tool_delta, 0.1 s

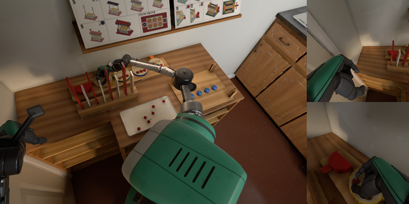R -242 870 635, -32 83 -46, -81 2 58, 11, tips 15 29 125, 16 65 125, 7 45 64, -10 42 57, -22 41 52. L -302 521 173, 14 96 25, 87 0 -49, 23, tips 14 -20 124, 15 -73 125, 6 -43 74, -10 -40 66, -22 -39 59. Base. Camera 923, 8 86 50, 100 -9 0

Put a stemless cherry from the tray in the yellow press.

R507486491508500505502t500498500i500501500m500498505r500499504l500500502 L500500500500500500501t500500500m500500500r500500500l500500500 B500500500
